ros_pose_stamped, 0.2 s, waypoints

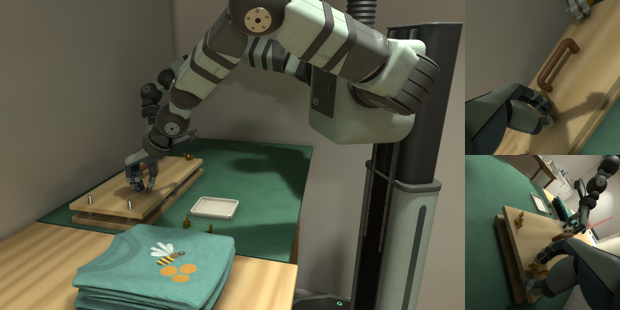R 553 -236 61, 2 5 -100, -11 99 5, 39, tips 13 13 104, 20 65 105, 5 65 105, -8 34 55. L 566 29 59, 2 -1 -100, -86 51 -2, 10, tips 13 -29 104, 20 -52 106, 5 -52 105, -8 -34 55. Base. Camera 450 785 378, -12 -94 -31, -99 13 -1
right_pose: {position: {x: 0.5531, y: -0.2358, z: 0.0605}, orientation: {x: -0.057, y: 0.998, z: 0.026, w: 0.012}}
right_gripper: {position: 0.0393}
right_thumb: {thumb_x: 0.0128, thumb_y: 0.0130, thumb_z: 0.1042}
right_index: {index_x: 0.0196, index_y: 0.0649, index_z: 0.1049}
right_middle: {middle_x: 0.0053, middle_y: 0.0648, middle_z: 0.1055}
right_ring: {ring_x: -0.0082, ring_y: 0.0339, ring_z: 0.0551}
left_pose: {position: {x: 0.5664, y: 0.0290, z: 0.0588}, orientation: {x: -0.493, y: 0.870, z: -0.008, w: 0.007}}
left_gripper: {position: 0.0099}
left_thumb: {thumb_x: 0.0131, thumb_y: -0.0293, thumb_z: 0.1039}
left_index: {index_x: 0.0201, index_y: -0.0520, index_z: 0.1055}
left_middle: {middle_x: 0.0050, middle_y: -0.0516, middle_z: 0.1054}
left_ring: {ring_x: -0.0085, ring_y: -0.0337, ring_z: 0.0552}
base: {forward: 0.0000, left: 0.0000, turn_left: 0.000}

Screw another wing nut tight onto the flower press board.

right_pose: {position: {x: 0.5453, y: -0.2234, z: 0.0654}, orientation: {x: -0.046, y: 0.999, z: 0.002, w: 0.004}}
right_gripper: {position: 0.0392}
right_thumb: {thumb_x: 0.0128, thumb_y: 0.0125, thumb_z: 0.1041}
right_index: {index_x: 0.0195, index_y: 0.0651, index_z: 0.1049}
right_middle: {middle_x: 0.0051, middle_y: 0.0642, middle_z: 0.1052}
right_ring: {ring_x: -0.0082, ring_y: 0.0340, ring_z: 0.0555}
left_pose: {position: {x: 0.5638, y: 0.0316, z: 0.0466}, orientation: {x: -0.493, y: 0.870, z: -0.002, w: 0.006}}
left_gripper: {position: 0.0231}
left_thumb: {thumb_x: 0.0112, thumb_y: -0.0187, thumb_z: 0.1059}
left_index: {index_x: 0.0208, index_y: -0.0561, index_z: 0.1063}
left_middle: {middle_x: 0.0050, middle_y: -0.0520, middle_z: 0.1057}
left_ring: {ring_x: -0.0085, ring_y: -0.0337, ring_z: 0.0556}
base: {forward: 0.0000, left: 0.0001, turn_left: 0.000}
